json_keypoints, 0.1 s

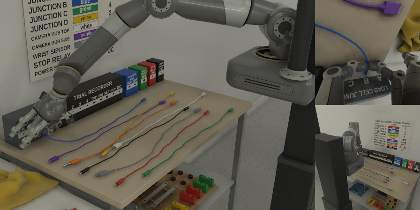R 730 455 44, 39 21 -89, -5 98 21, 0, tips 0 -12 157, 30 102 172, 0 9 159, -30 103 172. Base. Camera -387 1323 761, 52 -76 -40, -82 -58 3
{"arm": {"points": [683.0, 429.4, 150.9, 730.8, 445.0, 41.5, 729.7, 464.5, 45.7], "thumb": [0.0, -12.4, 156.8], "index": [30.3, 102.1, 172.3], "middle": [0.0, 9.2, 158.9], "ring": [-30.3, 102.7, 172.5]}, "base": [0.0, 0.0, 0.000]}

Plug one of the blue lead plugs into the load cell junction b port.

{"arm": {"points": [694.6, 427.9, 155.0, 743.9, 444.1, 46.4, 742.7, 463.6, 50.6], "thumb": [0.0, 0.6, 149.8], "index": [30.3, 100.1, 174.3], "middle": [0.0, -11.8, 146.9], "ring": [-30.3, 99.7, 173.5]}}
